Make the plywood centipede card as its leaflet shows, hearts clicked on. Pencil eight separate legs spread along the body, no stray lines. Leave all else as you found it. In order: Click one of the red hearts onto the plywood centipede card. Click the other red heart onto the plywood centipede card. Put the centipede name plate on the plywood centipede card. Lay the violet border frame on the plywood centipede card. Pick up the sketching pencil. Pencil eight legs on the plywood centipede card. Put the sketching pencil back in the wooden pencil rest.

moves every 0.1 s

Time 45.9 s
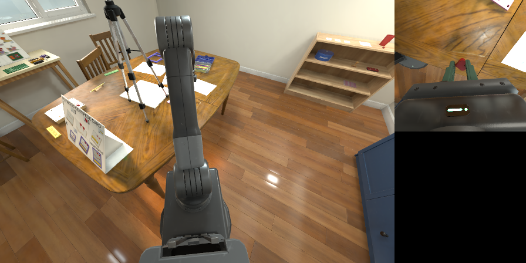C552 R490634438500600501512499599024e486532355

R502448455
R502448455
R502447456
R502448457
R502451459
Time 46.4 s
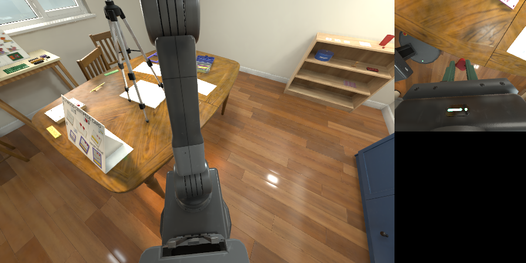C552 R491606414500600501512499599024e490514327

R502456462
R501467472
R501479481
R500490491
hold
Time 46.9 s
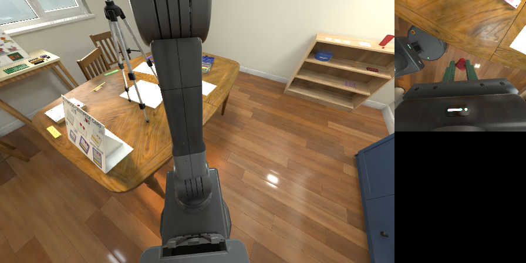C552 R491591401500600500512500599024e493509311

hold
hold
hold
B498505501
B495512503
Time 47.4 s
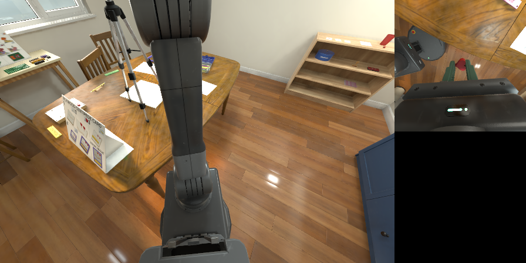C552 R491591401500600500512500599024e493509311

B492521506
B489530508
B487538510
B484545511
B481550513
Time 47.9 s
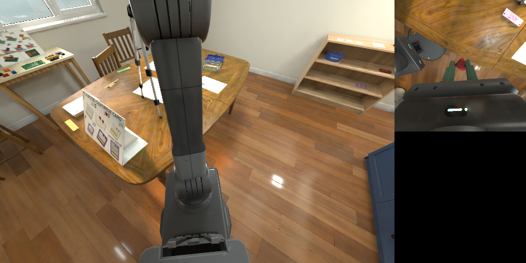C552 R491591401500600500512500599024e495509312

B479555515
B478559516
B477562516
B476564517
B476564517
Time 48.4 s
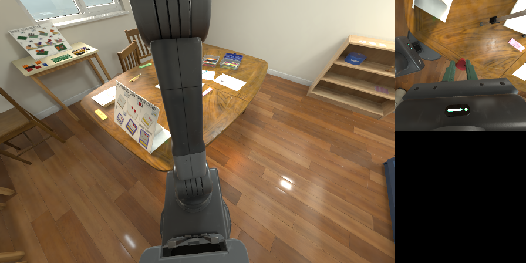C552 R491591401500600500512500599024e493509311

B476563517
R501499499 B477561516
B478558515
B480553514
B482548513
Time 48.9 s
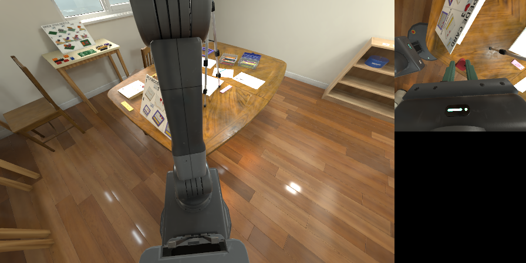C552 R492590401500600500512500599024e496509313

B485542511
B487534509
B490526507
B494517504
B497509502
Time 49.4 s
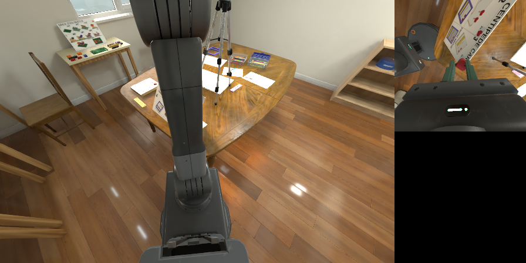C552 R492590401500600500512500599024e494509312

B501504501
B507506502
B514512505
B521519507
B527525509
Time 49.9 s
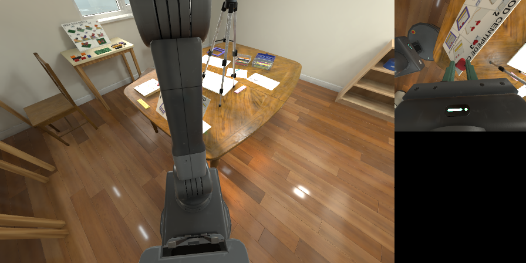C552 R491590401500600500512500599024e494509310

B533530511
B538535513
B542539514
B545542515
B548544516
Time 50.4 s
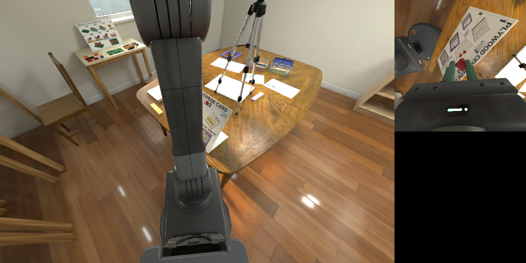C552 R491590401500600500512500599024e495509309

B549546517
B550546517
B550546517
B548545516
B546543516
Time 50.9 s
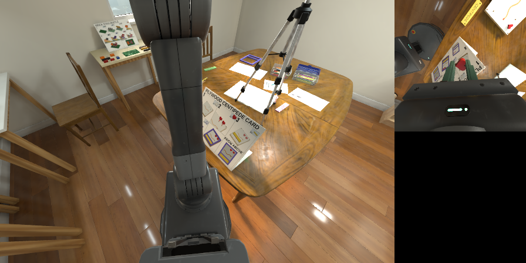C552 R491591401500600500512500599024e496509309

B543540515
B539536513
B534531511
B528526510
B522520508
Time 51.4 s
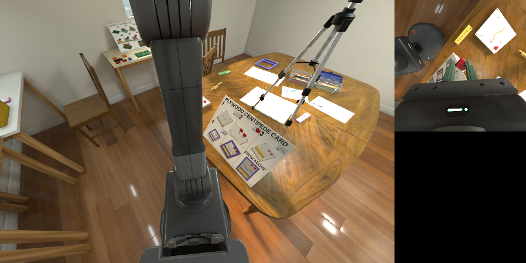C552 R492591401500600500512500599024e494509310

B516514505
B509508503
hold
hold
hold
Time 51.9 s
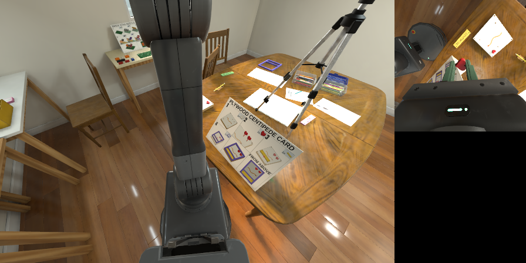C552 R491590401500600500512500599024e493509311

hold
hold
hold
R504509508500503500500
R507520518500507500500
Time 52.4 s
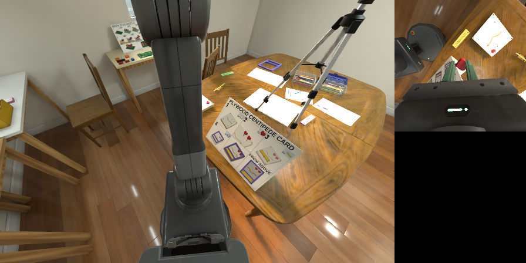C552 R492592403500600500514500599024e493509313

R511533528500510500500
R514540535500512500500
R515544539501514500500
R516545540501515500500
R516544540501514500500
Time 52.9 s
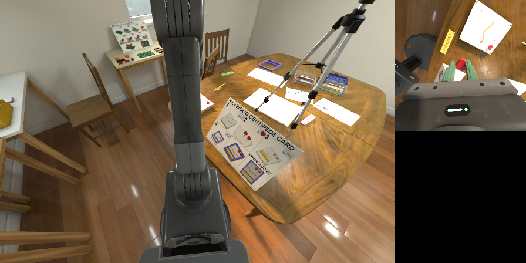C552 R500616424500600499539501592024e492519337

R516545540501514500500
R515545540501515500500
R515545540501515500500
R516545540501514499500
R516544540501514499500
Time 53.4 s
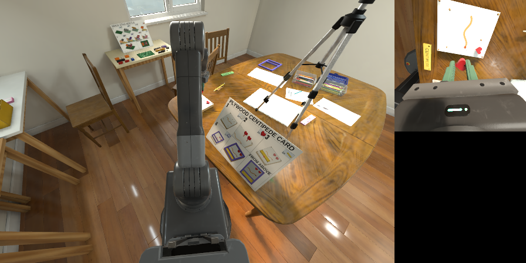C552 R509642446500600500563500578024e495538363

R515544540501514500500
R515544538501514500500
R513542533501512500500
R510538527501510500500
R506530517501507500500
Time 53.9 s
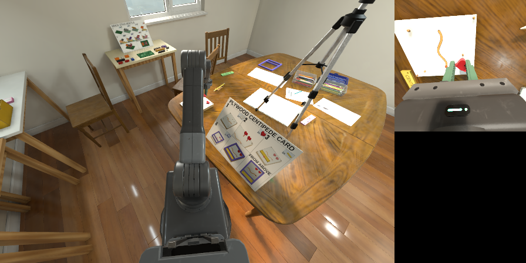C552 R515665464500600500578500562024e498563381

R503522508
R501512502
R500506500
hold
R499500499
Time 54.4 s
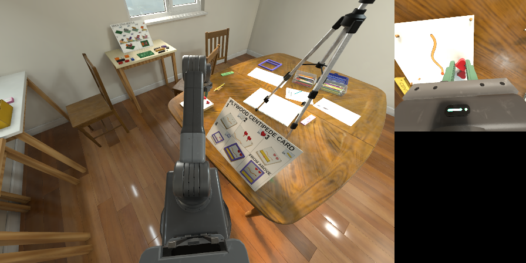C552 R516670465500600500579500561024e499569384

hold
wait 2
R500503499
R500506499
R500506499
R500504499
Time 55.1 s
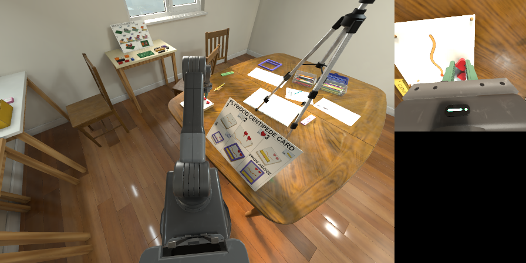C552 R516672465500600500579500561024e499570385

R500503499
R500503499
R500502499
R500502499
hold
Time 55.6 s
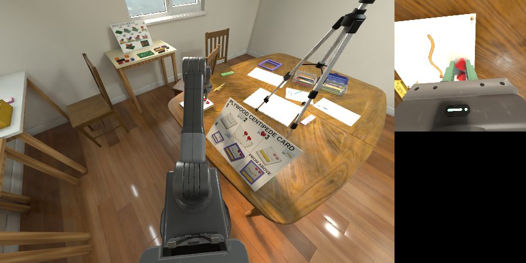C552 R516674465500600500579500561024e499571385

hold
hold
R499501499
R499504499
R500505499
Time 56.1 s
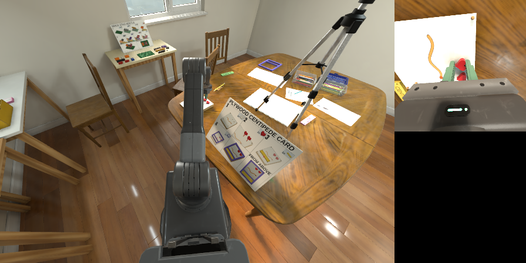C552 R516675466500600500579500561024e499571386

R500507499
hold
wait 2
R500503499
R500500499
R500498499
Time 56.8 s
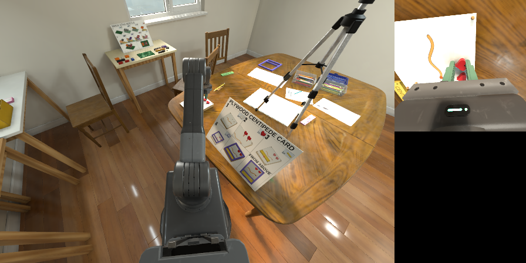C552 R516675466500600500579500561024e499572386

R500497499
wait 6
R500497499
hold
hold
hold
R499499499
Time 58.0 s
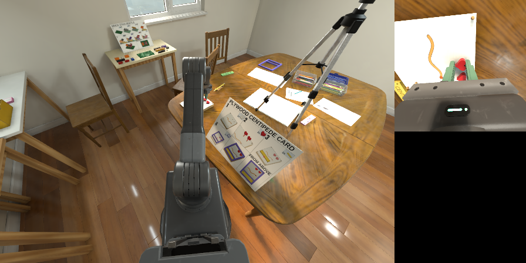C552 R516674465500600500579499561024e499571385

R499500499500501500518
hold
hold
hold
R500499499500500500500
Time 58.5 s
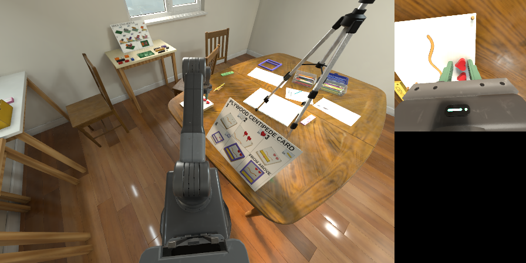C552 R516675465500600500580500561043e498571385

hold
hold
hold
R499489499
R499479497
R496477490
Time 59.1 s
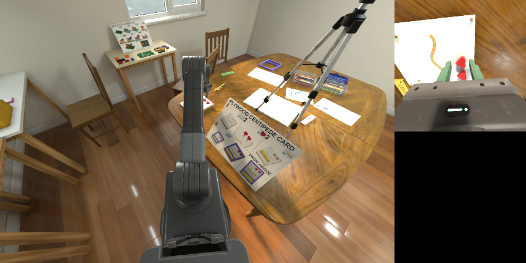C552 R516672465500600500579500561042e498569384

R492482480500501500515
R486488466
R480494453500501500500
R477497446
R477499444499502500500
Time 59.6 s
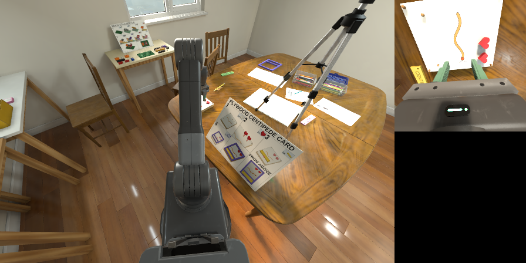C552 R507665445500600501580499559057e494549373

R477499443
R477499443500501500500
R477500444500502500500
R478502447
R481506454499501501500
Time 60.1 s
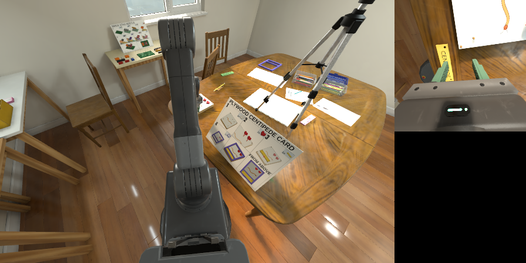C552 R495666415501600501582499557057e487534358

R485510463
R491512477
R496512489500501500500
R499508496
hold
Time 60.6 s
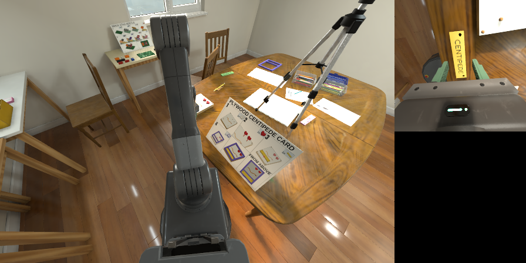C552 R491671404500600500583500556057e483533357

R500499499
hold
R500501499
R500510499
R499520499
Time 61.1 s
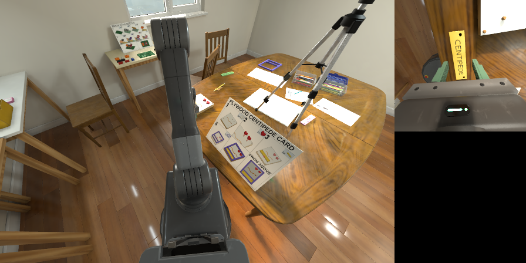C552 R490675404500600500583500556057e483534358

R499522499
R499518498
R500510498
hold
hold
R500499499500500500460
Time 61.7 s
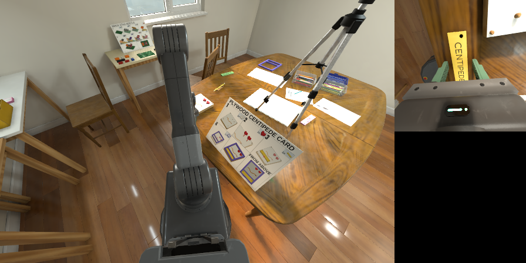C552 R490681404500600500583500556057e482540363

R500499499500499500460
R500499499500499500460
hold
R500500499500500500460
R500500499500500500490
R500499500500500500490
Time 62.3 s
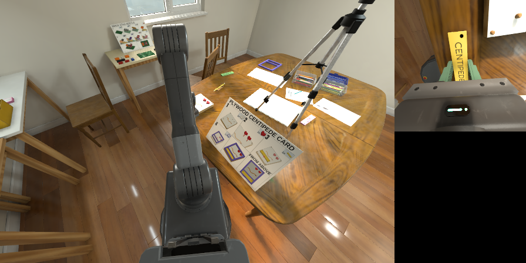C552 R490681404500600500583500556035e482540363

R500499500500500500490
R500500499
hold
hold
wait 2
R500486499
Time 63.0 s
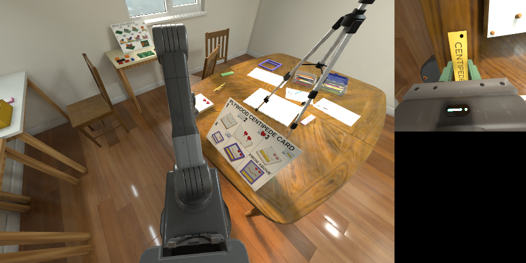C552 R490681403500600500583500556034e482540363

R500473501
R500469507
R499473516
R496478533500499500500
R495483549500498500500
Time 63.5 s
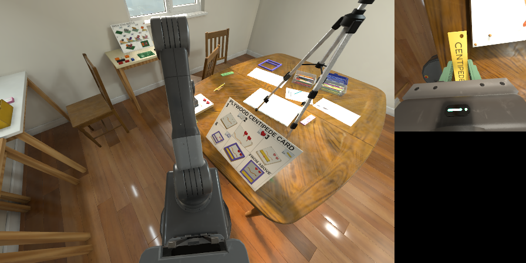C552 R489666415500600500582500557034e483534358

R494490558500498500500
R494495560500498500500
R494500554500497500500
R496504545501498500500
R497509529
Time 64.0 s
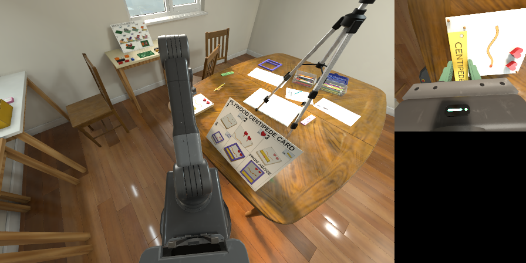C552 R486666443500600499580500560034e482548370

R499512514
R500510504
R500505500
R500502499
R500501499
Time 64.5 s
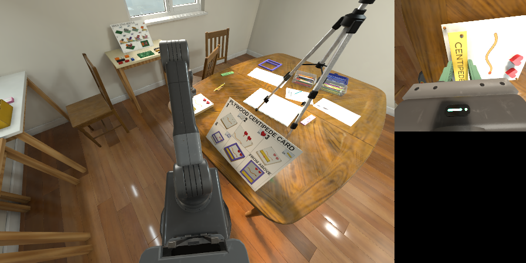C552 R485670445500600500580500560034e482553374

hold
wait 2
R501502499500499500500
R501505499
R501506499500499500500
R500504499
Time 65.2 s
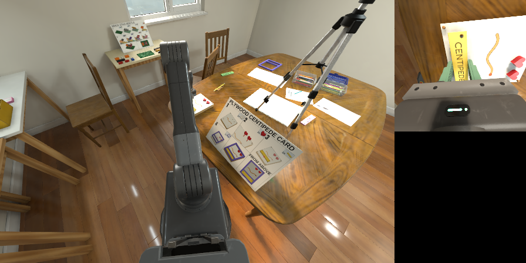C552 R486672445500600500579500561034e482554374

R500502500
R500502500
R500503499
R500503499
R500503499
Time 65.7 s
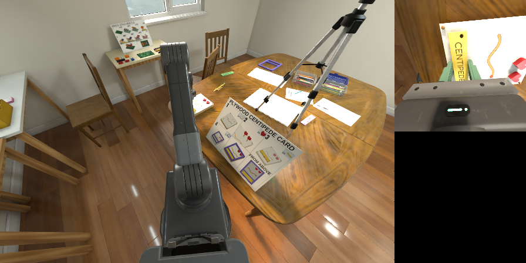C552 R486674446500600500579500562034e482555375

R500502499
R500501499
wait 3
R500500499500500500518
hold
hold
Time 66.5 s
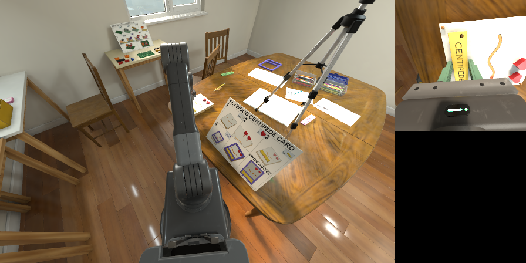C552 R486675446500600500579500562049e482555375

hold
hold
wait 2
R501484499
R501467498
R501453491
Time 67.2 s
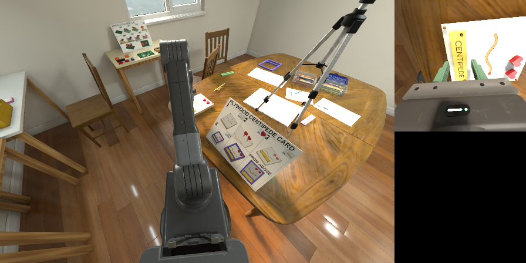C552 R486671445500600500579500562052e482551372

R501446483
R502442475
R502443469
R502444466
R503444464
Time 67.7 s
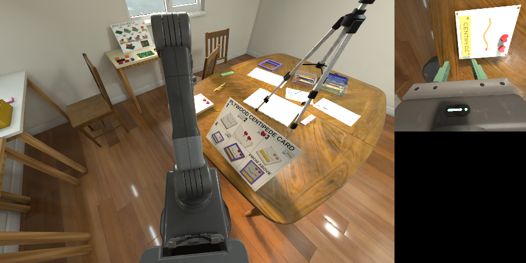C552 R487638432500600501579500562052e485530353

R503444463
R503443463
R503443463
R503444464
R502448466
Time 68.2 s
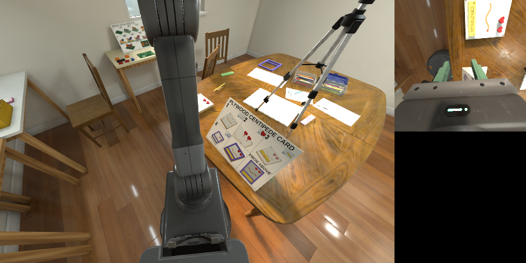C552 R488607412500600501579500561052e490514326

R502453469
R502465477
R501477485
R500489493
hold
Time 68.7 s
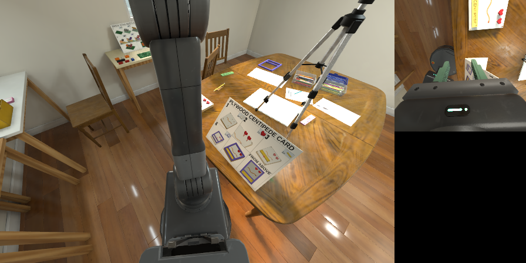C552 R489590402500600500579500562052e492509312

hold
hold
hold
B498498499
B493493497
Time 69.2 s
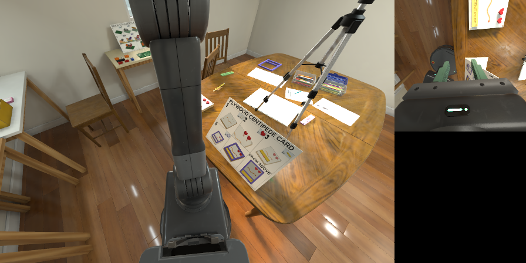C552 R489591402500600500579500562052e492509312

B486486494
B478479490
B471473486
B465468484
B460463482
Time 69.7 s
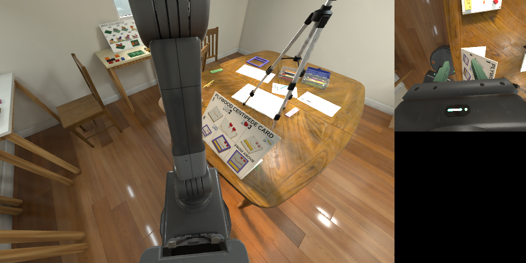C552 R489591402500600500579500562052e490509313

B456459480
B453456478
B451455478
B451455478
B452456478
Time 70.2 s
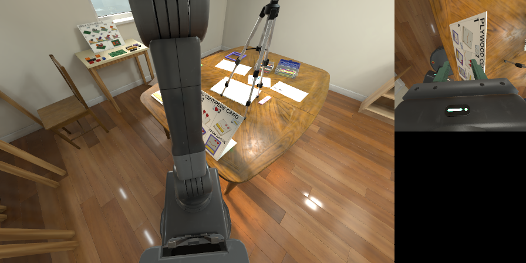C552 R489591402500600500579500562052e489509314

B454457478
B457460480
B461464482
B467469485
B473475488
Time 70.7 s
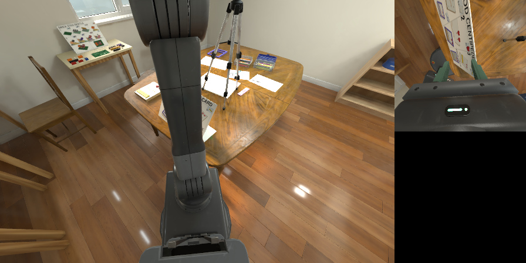C552 R489590402500600500579500562052e490509314

B480482491
B488489494
B495495497
B500494498
R499500500 B501486495
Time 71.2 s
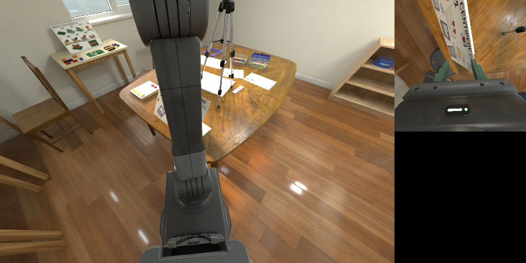C552 R489591402500600500579500562052e493509312

B501476491
B500466487
B500457484
B500450482
B500444479
